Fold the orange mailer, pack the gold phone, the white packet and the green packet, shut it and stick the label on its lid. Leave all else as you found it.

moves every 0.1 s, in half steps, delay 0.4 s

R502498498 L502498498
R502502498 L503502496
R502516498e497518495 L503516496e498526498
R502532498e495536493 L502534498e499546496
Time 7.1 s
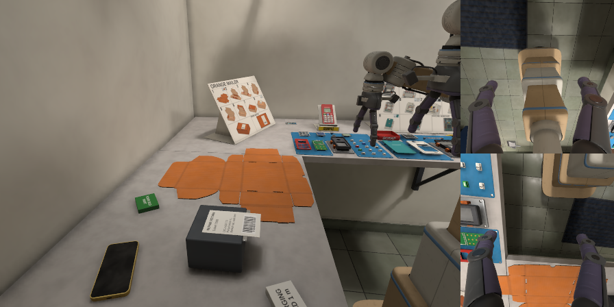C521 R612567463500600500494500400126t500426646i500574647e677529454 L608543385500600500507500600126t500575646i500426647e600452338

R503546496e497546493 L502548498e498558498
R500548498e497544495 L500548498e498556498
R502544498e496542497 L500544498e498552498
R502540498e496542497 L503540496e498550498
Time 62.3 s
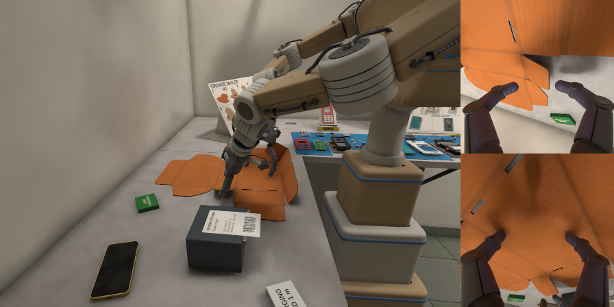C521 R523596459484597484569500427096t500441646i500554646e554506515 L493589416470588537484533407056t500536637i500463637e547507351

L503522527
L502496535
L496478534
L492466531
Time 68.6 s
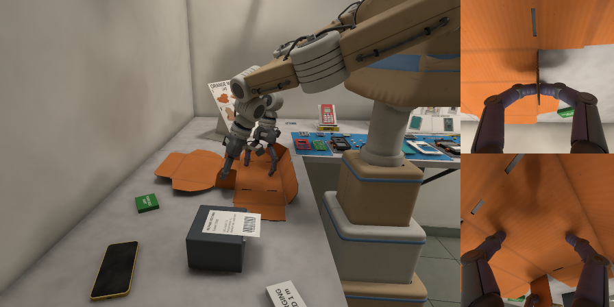C521 R523596459484597484569500427096t500441646i500554646e554506515 L492589428466594507489503401000t500509629i500495630e542504379

L547498497
L547506497
L547514497
L543518496
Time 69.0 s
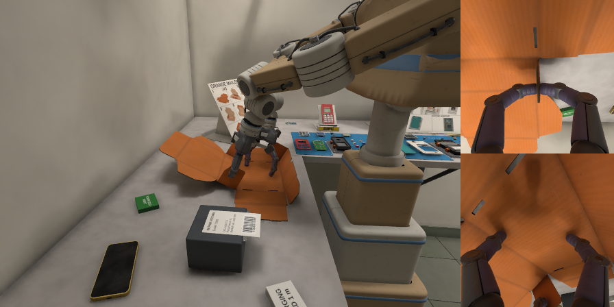C521 R523596459484597485569500428096t500442646i500555646e554506515 L499587427465594507489503401000t500510629i500495630e542505375

L539522497500500498500
L531524500
L523524506500500492500
L518526514499500484500
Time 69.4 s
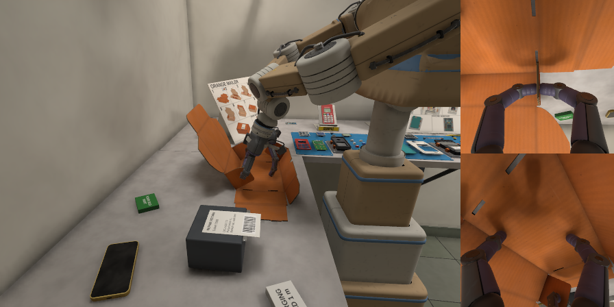C521 R523596459484597484569500428096t500442646i500555646e554506515 L508588427465594507489503401000t500509629i500495630e544508371

L508532520498500479500
L502538523498500477500
L498544520497502481500
R506510503 L499542514498502487500
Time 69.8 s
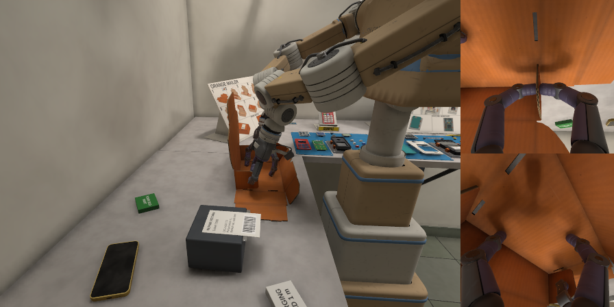C521 R523596459484597484569500428096t500442646i500555646e554506515 L513592427469595506490503401000t500510629i500495630e545511371

R504474503 L500528508
R502434500500504498500t500508500i500496501
R498416498498512498500t500512500i500487501
R500426502499520496500t500517500i500479500
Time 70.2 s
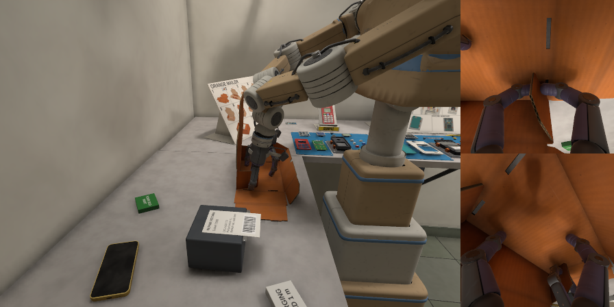C521 R523596459484597484569500428096t500441646i500555646e554506515 L513599430482598505490503400001t500512629i500494630e546511380

R499444514499524494500t500506500i500493500e488464510
R502456531499526494500t500503498i500489487e488460522
R503470547499526494500t500501496i500492484e491458537
R505480560498524491500t500505492i500491485e497464548 L503512505
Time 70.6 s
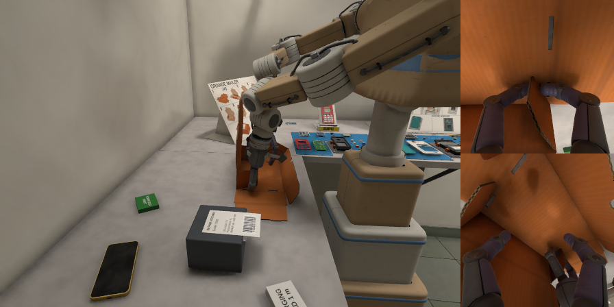C521 R523584459484598485565499424081t500451646i500549647e552502517 L513600431484599504490503401001t500512628i500494629e546511383

R505486568498524491500t500508489i500498493e502468555
R507490572499524494500t500511489i500501500e509480559
R505496572499524494500t500509497i500494497
R505502572499524494500t500497503i500498499
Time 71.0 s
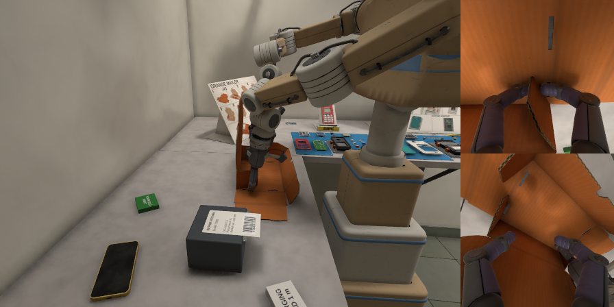C521 R523576466486598487549495413058t500458644i500533635e549494522 L513600431484599504490503401001t500512628i500494629e546511383

R505510568499524494500t500497499
R505518568499526494500t500499495
R504526566499524494500t500505494
R504532564499524494500t500504499i500495499
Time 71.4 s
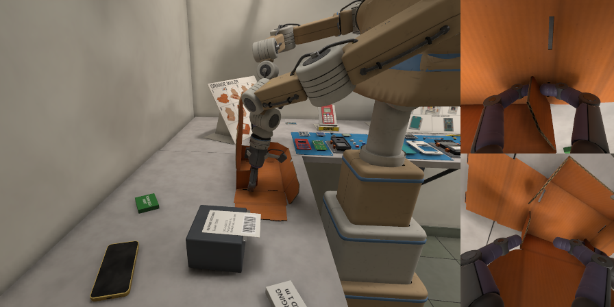C521 R524575481488599488532492406043t500469634i500529631e551489535 L513600431484599504490503401001t500512628i500495629e546511383

R505534562499524494500t500502499i500501500
R505532560499524494500i500496499
R504530556501522496500i500503501
R503526547501518496500
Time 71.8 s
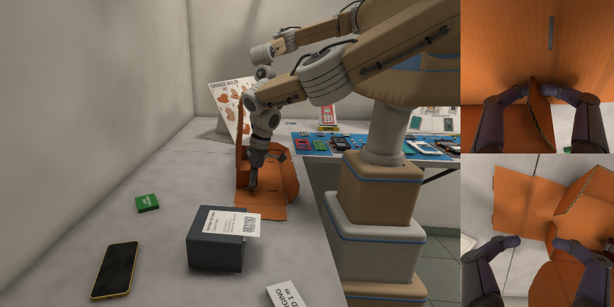C521 R525579496491599489514490401044t500468631i500529630e556492545 L513600431484599504490503401001t500512628i500495629e546511383

R503520537500514498500
R503514527500512498500
R501506514
hold
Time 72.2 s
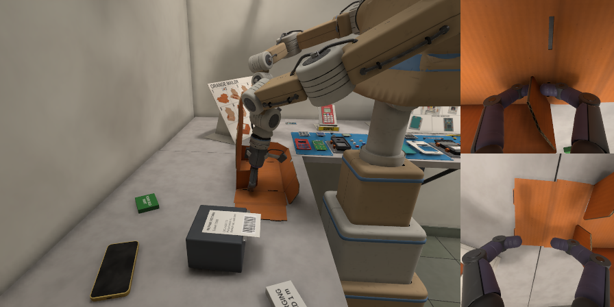C521 R525587508493599490497490401041t500469630i500528630e561495552 L513600431484599504490503401001t500512628i500495629e546511383

hold
R502498498
R502502498
R502524498
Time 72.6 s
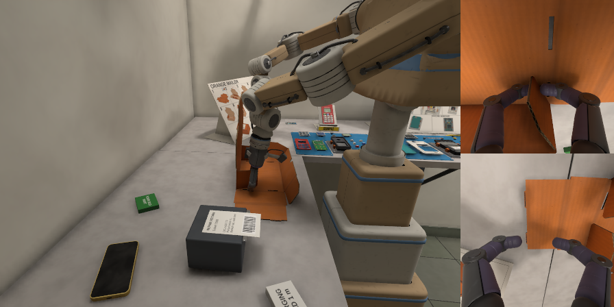C521 R526590513494599490490490401043t500469630i500530631e563496554 L513600431484599504490503401001t500512628i500495629e546511383

R503546496
R503550496
R501538494498500502500
R499514482487500502500
R499498473477498504500
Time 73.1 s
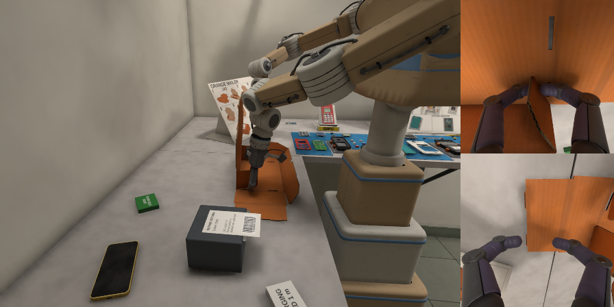C521 R526593513494599490490490401043t500469630i500530631e564498554 L513600431484599504490503401001t500512628i500495629e546511383

R498492477471498505500
R499492482469500504500t500503500
R499490486469498504500t500506500
R501488486473498503500t500508500
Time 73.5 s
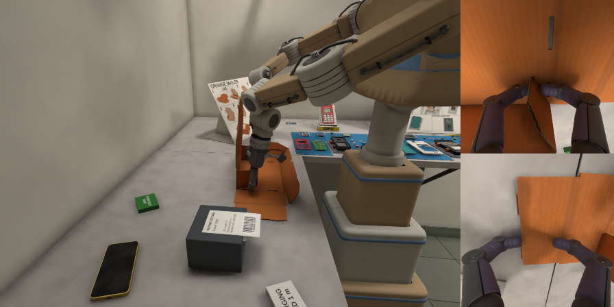C521 R526600511494599485490484402045t500468630i500530631e564502551 L513600431484599504490503401001t500512628i500495629e546511383

R499488486481498503500t500510500
R499488486487498502500t500512499
R499490484t500513498
R499490484t500515497
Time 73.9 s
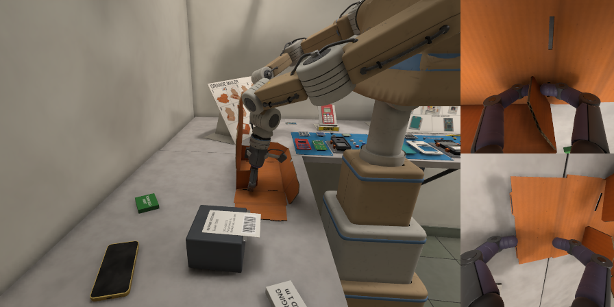C521 R525597510492594466492465407050t500463631i500530631e570503558 L513600431484599504490502400001t500512628i500495629e546511383

R499488484496500501500t500516496
R499486484t500517495
R497486481t500517494
R497484481t500517494
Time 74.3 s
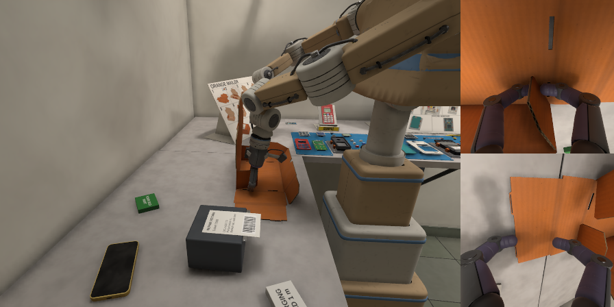C521 R526596510491592461492460409050t500462632i500530631e572503560 L513600431484599504490502400001t500512628i500495629e546511383

R498484479t500517494
R498484477t500517495
R498482477t500515496
R498480477
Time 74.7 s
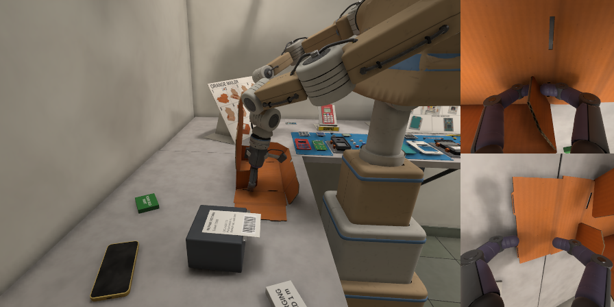C521 R526595510491592461492460409048t500465631i500530631e572502561 L513600431484599504490502400001t500512628i500495629e546511383

R497478473500498500500t500511499
R498474469506500499500t500507501
R498480467510500500500
R499484471512500500500t500498505
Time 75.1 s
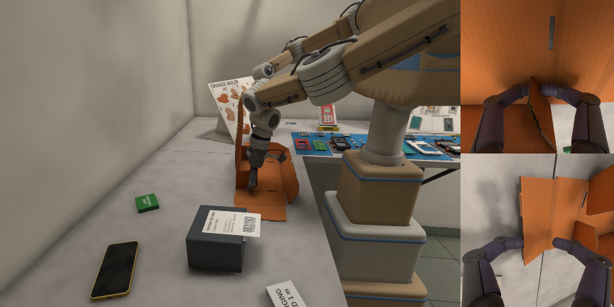C521 R526592510491592461492460409039t500474626i500530631e572501562 L513600431484599504490502400001t500512628i500495629e546511383

R501484494510500500500t500495506
R503488519508500500500t500492506
R506522544506500499500t500492504
R508556552506500499500t500493501
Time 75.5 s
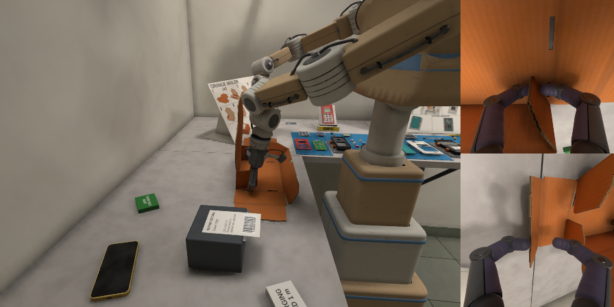C521 R525587505491594466492466406031t500482624i500530631e570499560 L513600431484599504490503400001t500512628i500495629e546511383

R506562532t500495500
R502552500t500497499
R500528480
R499506471
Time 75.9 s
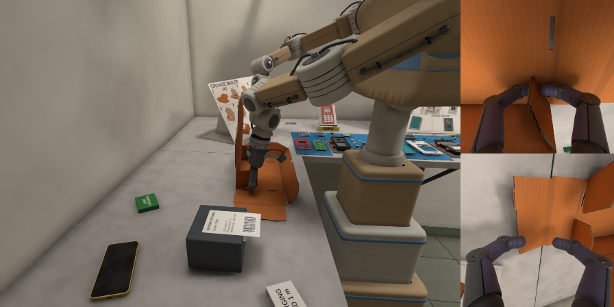C521 R526589511492596472491471405039t500474631i500530631e569498560 L513600431484599504490503401001t500512628i500495629e546511383

R498494469
R499492471
R499492482
hold
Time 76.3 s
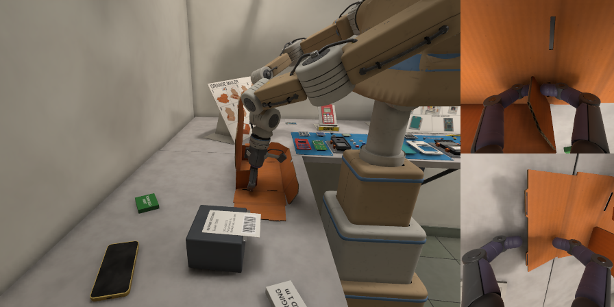C521 R526599511492596473491472404043t500470630i500530631e569503557 L513600431484599504490503401001t500512628i500495629e546511383

hold
R502498498
R503496496500498500500t500497501i500502501
R506484491499490504500
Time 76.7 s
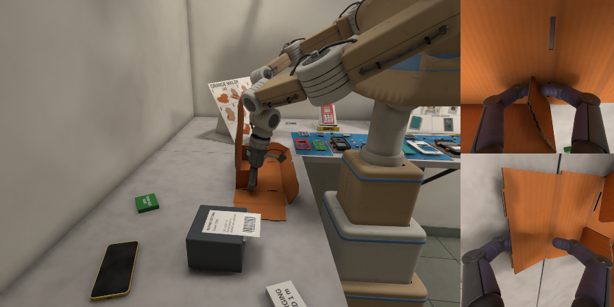C521 R525598506492596473491472404043t500470630i500530631e568504555 L513600431484599504490503401001t500512628i500495629e546511383

R511470484499482506500t500497502i500504503e498480512
R514462482499480508500t500498502i500503502
R512462482497480507500t500497504i500504504
R511462484497482507500
R512462482498482510500t500496504i500504505
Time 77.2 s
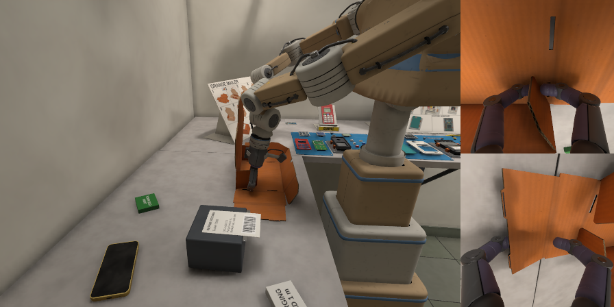C521 R526596505492596472496472404047t500467631i500531632e568503555 L513600431484599504490503401001t500512628i500495629e546511383

R514462478498478512500t500496503i500503504
R515460474499474514500t500499501i500504506
R517460475499472514500t500500502i500503505
R517462473499472514500t500503501i500504505
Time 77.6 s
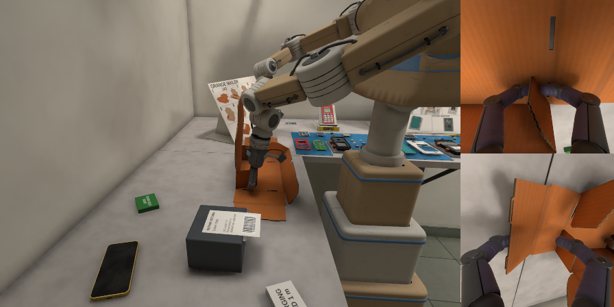C521 R528588502490595469512470405056t500463635i500536636e568499559 L513600431484599504490503401001t500512628i500495629e546511383

R518464469501470516500t500503504i500503505
R518468469503470517500t500505503i500503504
R518468467505468519500t500503504i500503502
R518472467505470519500t500501503i500503501
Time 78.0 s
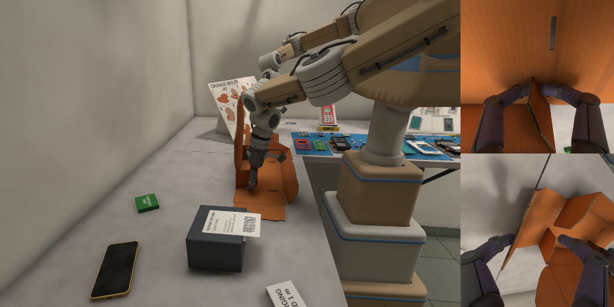C521 R531580497486593466533472410065t500459639i500541642e570496562 L513601431484599504490503401000t500512628i500495629e546511383

R517484477504478513500t500497503i500504500
R513498486504488509500t500497502
R512502490503490507500t500493502i500505500
R512504490503490507500t500494502
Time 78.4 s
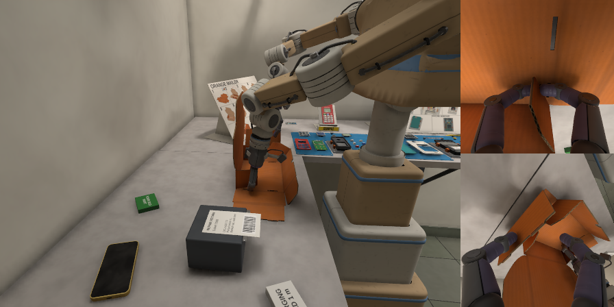C521 R534574491482592465556480419068t500460643i500545646e569494562 L513601431484599504490503401000t500510627i500496628e546511383

R512504492503490507500t500490501i500506500
R510504490503490507500i500504500
R510502490503490507500t500490500i500506500
R510502490503490507500i500504500
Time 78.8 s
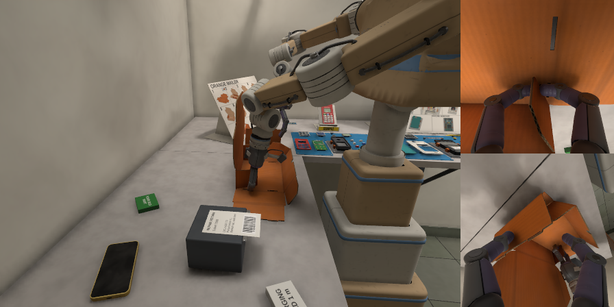C521 R537573488479591465565486425080t500453646i500549647e569494562 L513601431484599504490503401000t500510627i500496628e546511383

R510502490505492507500t500491500i500506500
R510502490505492507500t500495499
R510504490503490507500t500493499i500506500
R510504492503490507500i500505500
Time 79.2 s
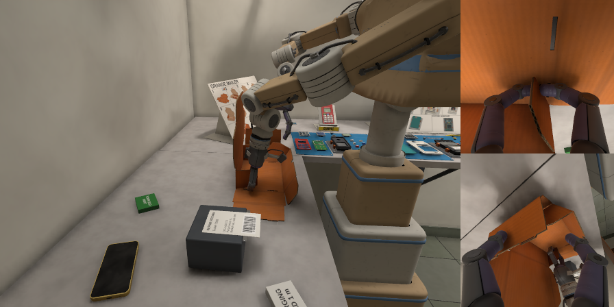C521 R539574487477591466571492430097t500441647i500555647e569495561 L513601431484599504490503401000t500510627i500496628e546511383

R512502492503490507500t500496499i500506500
R510502490503490507500t500498500i500506500
R510502490503490507500t500498500i500505500
R510504490505490507500t500500501e495502495
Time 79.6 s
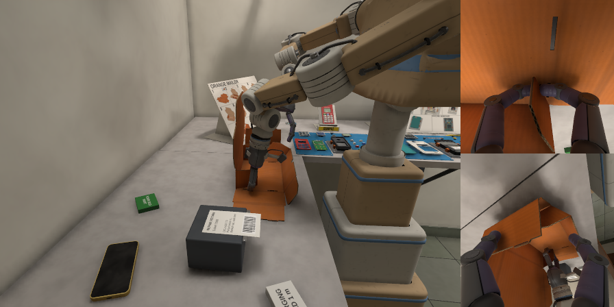C521 R541575485474591467575497434113t500431645i500561647e568497560 L513601431484599504490503401000t500510627i500496628e546511383

R508510491510488512500t500502501e490504488
R505514493513488515500t500505502
R505516495515490515500t500506502
R505516495517490516500i500499500
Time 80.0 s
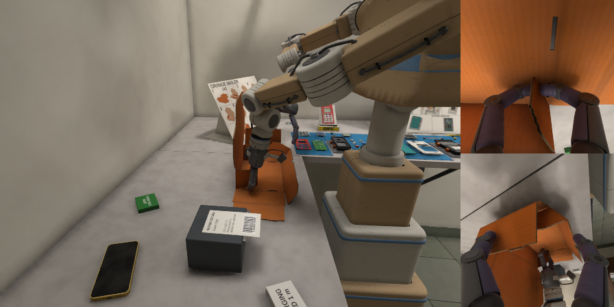C521 R543576484472590467579503439126t500425644i500568647e569498560 L513601431484599504490503401000t500510627i500496628e546511383

R503518494517488516500t500509503i500493502
R503516493517490516500t500514504i500485503
R500512488512506510500t500518505i500479504
R496504479505522507500t500502500i500505498
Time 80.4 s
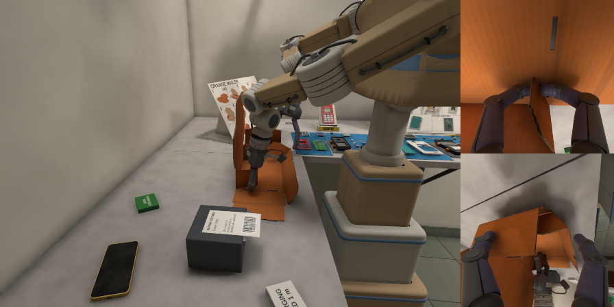C521 R543579483464590474583517446126t500425644i500569647e566500556 L513601431484599504490503401000t500510627i500496628e546511383

R491500474501528504500i500513497
R489500473499530504500t500494498i500518496e468512412
R491498474499532504500i500507498e462496401
R491496472501530504500t500498499e450460379
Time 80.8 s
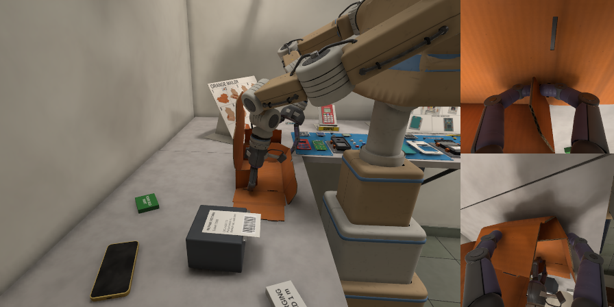C521 R543582482456588482580530449101t500436648i500554650e563504549 L513601431484599504490503401000t500510627i500496628e546511383

R488494469504530503500i500498500e447426362
R484492468506530501500e465424363
R482490466508526501500t500502501e488444382
R485490463510522502500i500498501e501460396
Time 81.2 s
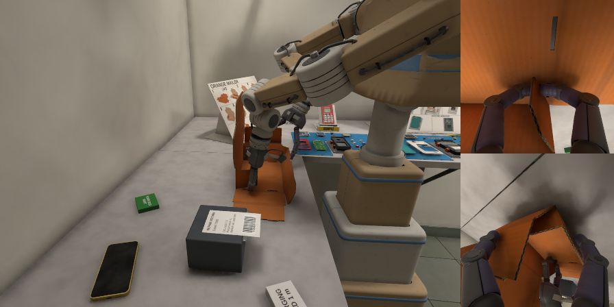C521 R541582477450586492567532432123t500430646i500570646e556507531 L513601431484599504490503401000t500510627i500496628e546511383

R489492461507514503500t500503501e510474416
R493494460506508503500t500503501i500497501e512486437
R495498460500506498500t500503501e508498469
R493500460493506493500t500504501e503504494
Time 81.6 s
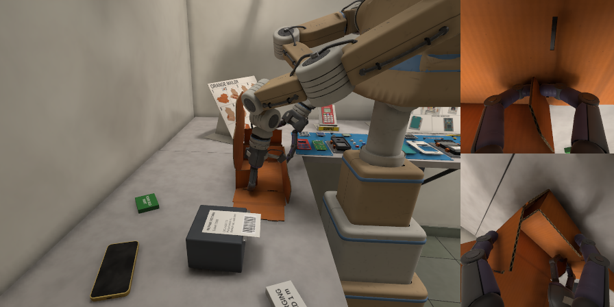C521 R537581470448586505552536423124t500429645i500570646e549493504 L513601431484599505490503401000t500510627i500496628e546511383

R494502468492506488500i500497501e499498504
R495504481495508485500t500506502e497492506
R494504487497510483500i500497501e497494507
R496504489497510481500t500507502
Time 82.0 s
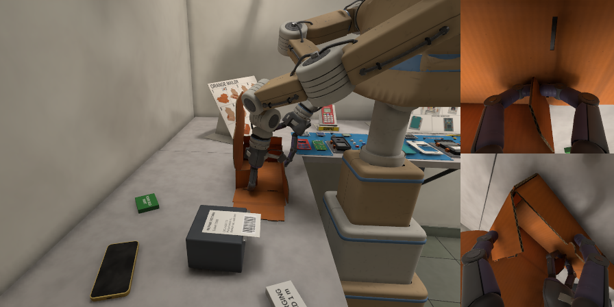C521 R536581462449586510548538421124t500428645i500569646e551490491 L513601431484599505490503401000t500510627i500496628e546511383

R494508489492510476500t500508502
R494512489487510473500i500497501
R495508493489506482500t500508502
hold
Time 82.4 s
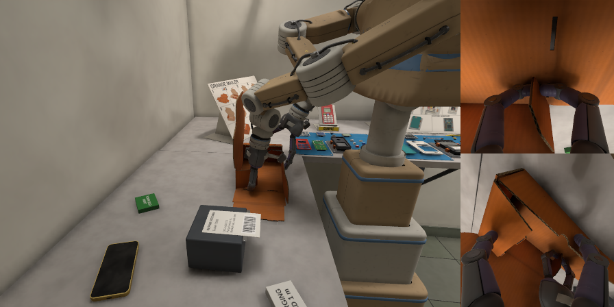C521 R535582458459591510547531417123t500428645i500569646e551489492 L513601431484599504490503401000t500510627i500496628e546511383

Rt500507502
hold
R500502500496504497500
R498508502494502491500
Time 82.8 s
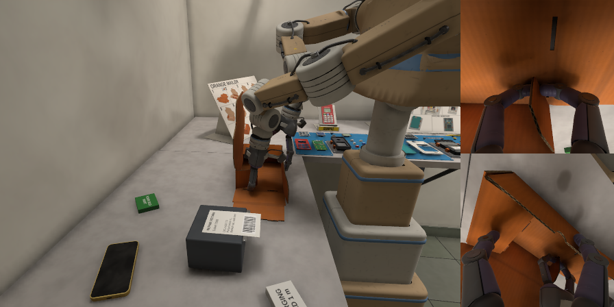C521 R535584457474596507548520414120t500431646i500568647e550489496 L513601431484599504490503401000t500510627i500496628e546511383

R497514504489500484500t500504502
R496516511488498477500t500502501
R494516519489496473500
R493514525493496472500t500499500
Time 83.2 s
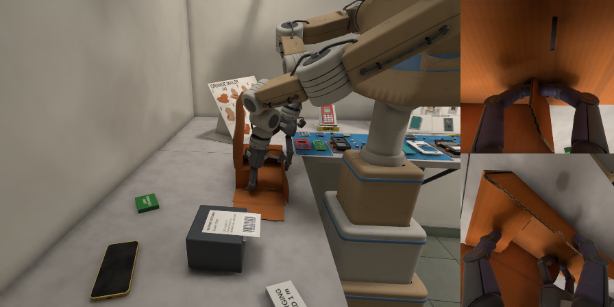C521 R535584456475597507548518414117t500433646i500568647e550489496 L513601431484599505490503401000t500510627i500496628e546511383

R496512530495494475500t500498499
R498512542496492477500t500497499
R501512551498490479500t500495499
R504508542500488488500t500494499
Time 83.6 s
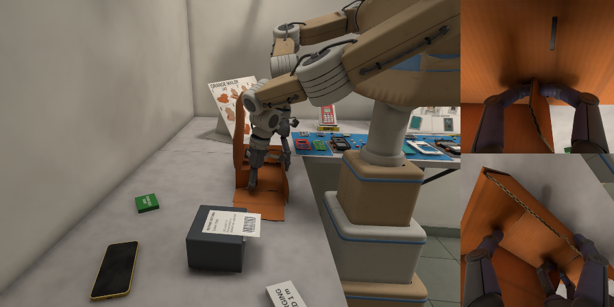C521 R534588458491600500552504415115t500436648i500568647e549491503 L513601431484599505490503401000t500510627i500496628e546511383

R509504526501484496500t500493498 L504510499
R511502518502482500500t500491497i500499500
R511502518502480500500t500495498
R508500522502474500500t500500499i500495501
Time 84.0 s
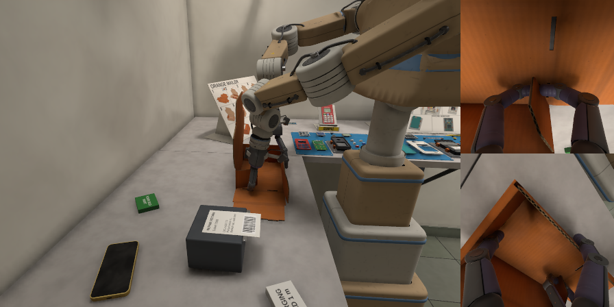C521 R535590465507600498559494419113t500438648i500568647e548491508 L513601432484599505490503401000t500510627i500495628e546511383

R503500527504468499500t500498499i500500499
R501500527504464499500t500502500i500493502
R501500527504464499500t500508500i500485502
R501498525504464499500t500517501i500471502
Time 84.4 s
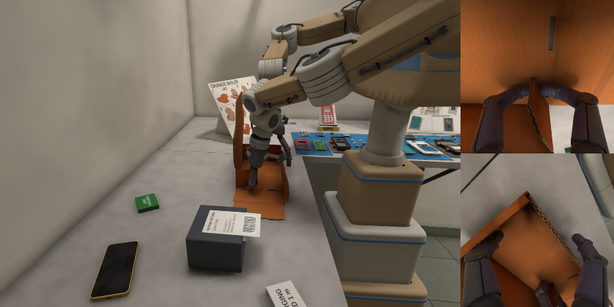C521 R537591468507600500571495430112t500437647i500566647e548491509 L513601432484599505490504401000t500509627i500495628e546511384

R502498523504462499500t500517500i500471500e497484495
R504500521504462499500t500516499i500475498
R504498521504462499500t500487497i500517497
R504498521504464499500t500480497i500524497
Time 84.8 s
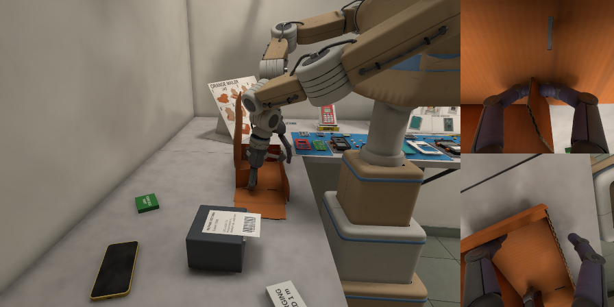C521 R537591472507600504587496451094t500445648i500555649e548489509 L513601432484599505490503401000t500509627i500495628e546511384

R504498521504462499500t500479497i500524497
R502498521504462501500t500488497i500508498
R502498521504462501500t500500499
R503498519504462501500t500510501i500493501e499500504
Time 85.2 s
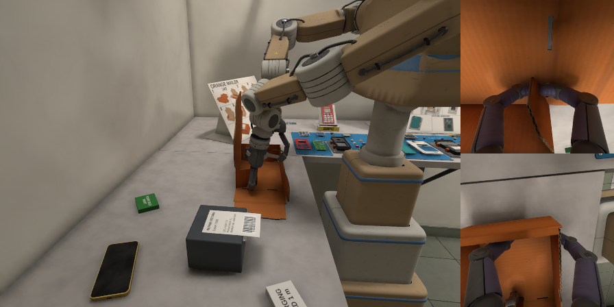C521 R537591476505599509598497478071t500453647i500542649e547486508 L513601432484599505490503401000t500509627i500495628e546511384

R503498517504464499500t500518501i500487501e502510513
R502500513504474501500t500524500i500475500e502514511
R499502508502484500500t500522500i500475499e501514504
R497504506502490500500t500525497i500472495e502512502
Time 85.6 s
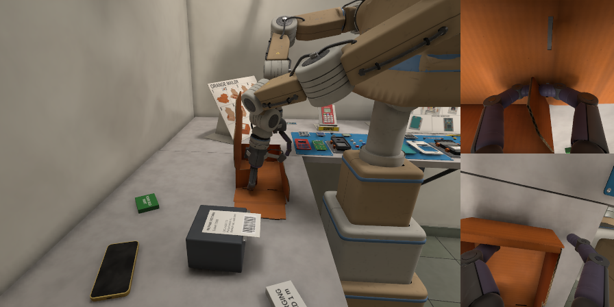C521 R537591481502599513600497507100t500440644i500556646e547484509 L513601432484599505490503401000t500509627i500495628e546511384

R497504506502490500500t500518498i500485497
R499504508502490502500t500518497i500487497
R499504508502490502500t500510495i500497499
R499504508502490500500t500488498i500522500e502510500
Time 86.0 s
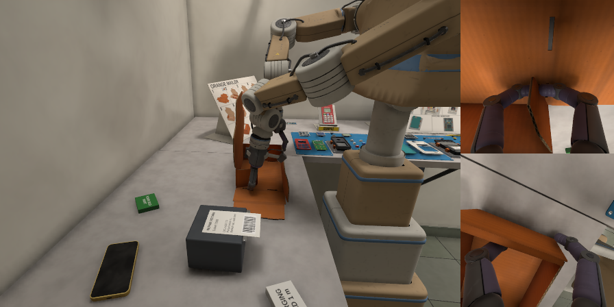C521 R536592482500599514597497525057t500459646i500532646e547486510 L513601432484599505490504401000t500509627i500495628e546511384

R499504508502492500500t500490496i500521497e503512507
R497504507502492502500t500494500i500513500e502510502
R493504503502490502500t500509498i500491497e502508500
R494502501502488500500t500518496i500477494
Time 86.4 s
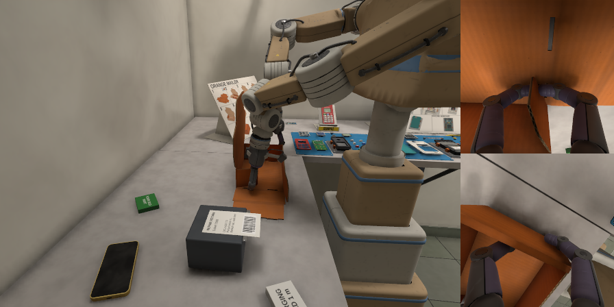C521 R535592483497599515594498534033t500469643i500519643e547486510 L513601432484599505490504401000t500508627i500494628e546511383

R494502501502488500500t500518495i500477493
R495502503502486502500t500515496i500484495
R497500504503482505500t500493500i500514498
R497498504505480505500t500493494i500517494
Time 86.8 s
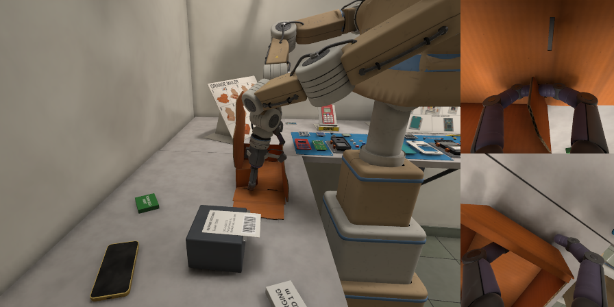C521 R534594484495599516591498541050t500464641i500531642e547488511 L513601432484599505490503401000t500508627i500494628e546511384

R494498501505480505500t500495490i500513494
R492498499503478505500t500497492e502508502
R492500499503478505500t500502499i500496498e502514509
R494500501503478505500t500502507i500490497e501510504
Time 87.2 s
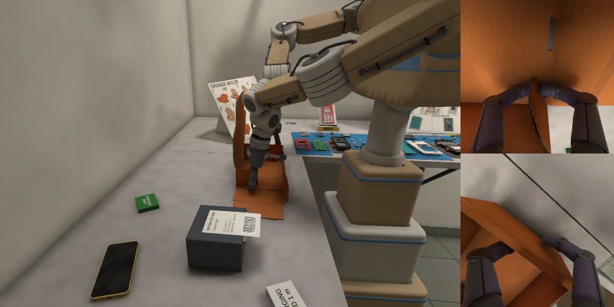C521 R532594484491598517585499552033t500470639i500520636e547488510 L513601432484599505490504401000t500508627i500494628e546511384

R494500501505480505500t500506507i500484494
R494498499505480505500t500512502i500481491
R494498499503478505500t500512499i500486494e500504498
R494500499503478505500t500510498
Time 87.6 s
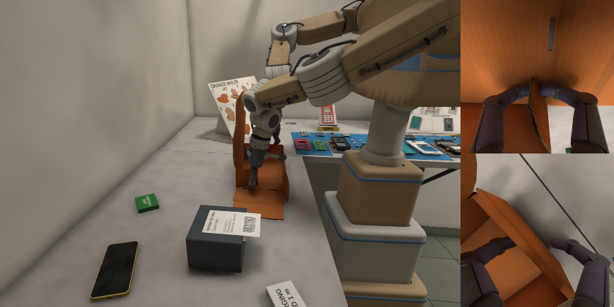C521 R530594484485597517576500566044t500465632i500526630e548489510 L513601432484599505490503401000t500508627i500495628e546511384

R494500497503480505500t500504499i500497499
R495498495503478507500t500501499i500492500e501506504
R495498495503476507500t500507492i500486498e503514515
R494500497503474507500t500508488
